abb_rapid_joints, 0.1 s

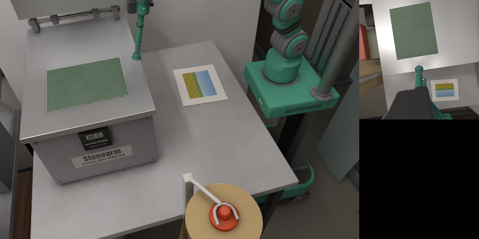R joints -13 24 2 58 -33 101 -23, 692 140 369, 22 2 -98, 9 -100 0, 40. Torso joints 594. Camera 701 963 990, -11 -64 -76, -98 20 -2
MoveAbsJ [-13.3,24.3,1.9,57.5,-33.1,100.9,-22.8], vmax, fine, tool0;
g_MoveTo 40.0;
Set_torso [593.8];

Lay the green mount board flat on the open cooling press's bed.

Stop;
